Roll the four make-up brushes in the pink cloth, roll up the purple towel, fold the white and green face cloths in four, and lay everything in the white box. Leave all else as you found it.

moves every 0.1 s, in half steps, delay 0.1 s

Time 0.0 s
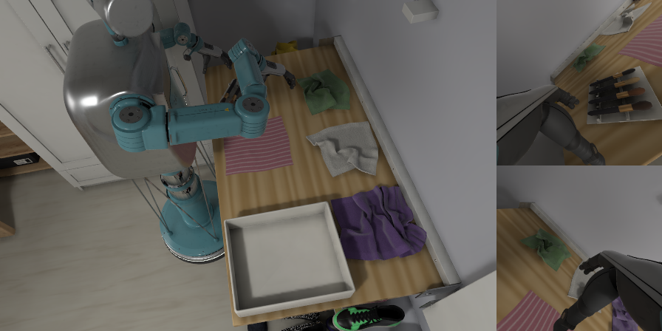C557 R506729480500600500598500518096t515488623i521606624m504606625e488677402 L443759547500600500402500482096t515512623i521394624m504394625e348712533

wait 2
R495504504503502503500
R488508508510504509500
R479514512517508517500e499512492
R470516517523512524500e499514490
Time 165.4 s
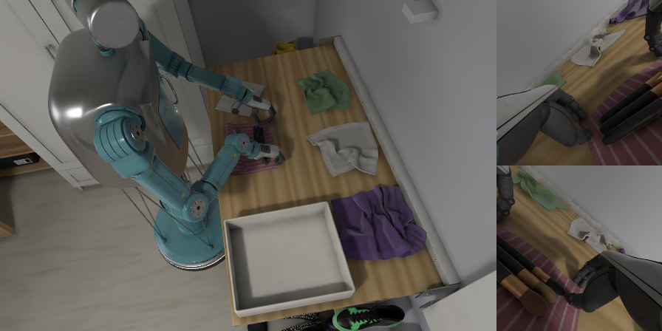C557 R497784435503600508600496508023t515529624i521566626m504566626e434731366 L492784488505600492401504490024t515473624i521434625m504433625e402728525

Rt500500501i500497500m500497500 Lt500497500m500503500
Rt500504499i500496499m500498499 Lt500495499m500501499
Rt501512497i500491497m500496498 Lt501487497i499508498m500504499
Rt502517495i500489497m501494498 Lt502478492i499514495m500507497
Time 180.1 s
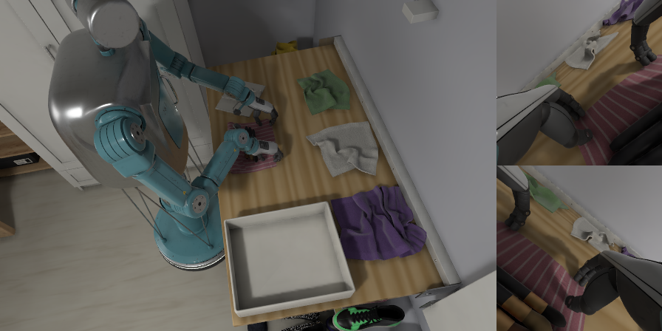C557 R496784439500600509600499506032t515524624i521570625m504570625e434731369 L494783484501600491400500495030t515475624i521430625m504429625e405728523

Lt500501500
hold
hold
R498504501 L500504500
R498506501 L500508500
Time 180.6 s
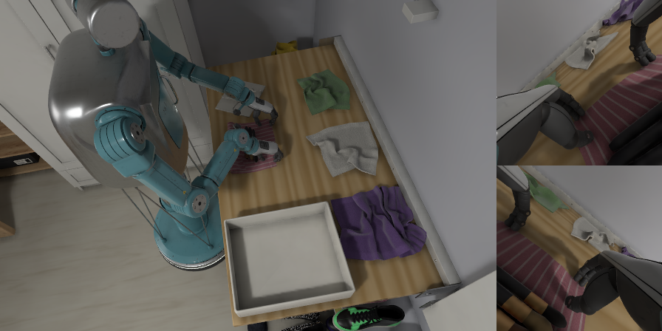C557 R496784439501600509600499506032t515524624i521570625m504570625e434731369 L494784484501600491400500495032t515477624i521430625m504430625e405728523

R498508501 L500508500
R500508500 L500510500
hold
R498508501m500501501 Lm500499501
hold
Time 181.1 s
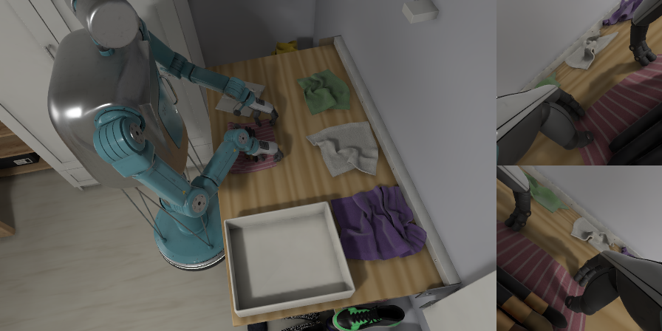C557 R496784439501600509600499506032t515523624i521570625m504570625e434731370 L494784484501600491400500495032t515477624i521430625m504431625e406728523

Rt500501500i500499500m500500501 L498508501t500498500i500502500m500500501
Rt500504500 Lt501494499i500504499
Rt501511498i500494499m500497500 Lt501487497i500508498m500503499
Rt502518496i500489498m500495499 Lt501483496i499510498m500505499
Rt502518494i499488497m500493498 Lt501485496i499509498m500505499
Rt501512496m500495499 L498508501t501489497i500507498m500505500
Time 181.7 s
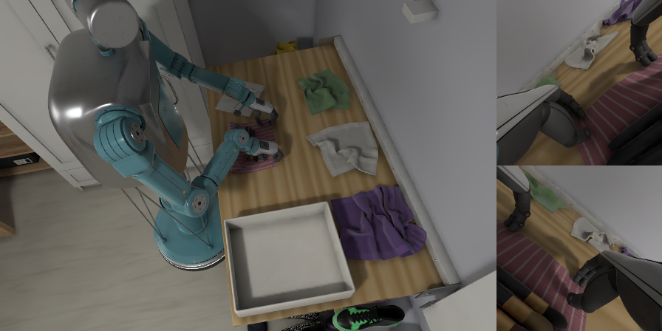C557 R496784439501600509600499506008t517539621i521560623m504565623e434731370 L494784484501600491400501495009t516462621i520440623m504435623e405728523

Rt498489503i500505502m500502502 Lt500496500i500503500
R500506500t498488505i501507503 Lt499513504i501492502m500496502
Rt499494503i501503502m500503502 L498508501t499513505i500493503m500497503
R499508498t499496502i500504501m500504502
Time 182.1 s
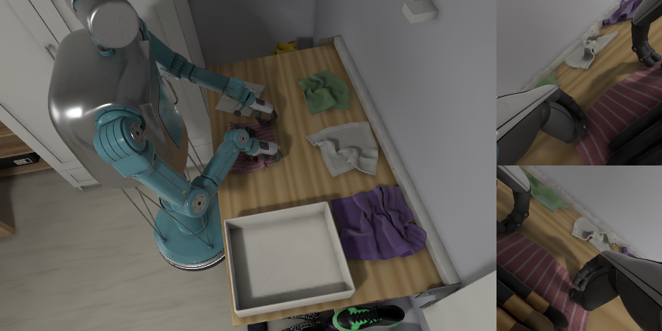C557 R496784439501600509600499506013t516534623i521562624m504563623e434731370 L494784484501600491400501495009t516463622i521439624m504438623e405728523

Rt500501500i500499500m500501501 L498510501t499505502i500497501m500496502
Rt500505499i500496499m500500501 Lt500499500i500501500m500498501
Rt500506499m500499501 Lt500495499i500503499m500499501
Rt501510497i500493498m500498500 L496510501t500493499i500505499m500501501
